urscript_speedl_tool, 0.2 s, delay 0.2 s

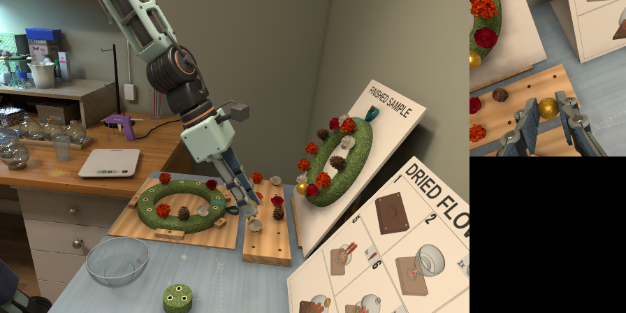R 51 323 531, 54 83 -10, -20 1 -98, 25. Camera 410, 3 40 92, 100 -7 0

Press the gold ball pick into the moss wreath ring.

speedl(in_tool([-0.189, -0.055, -0.124, 0.00, 0.00, 0.00]), a=5)
rq_move(229)
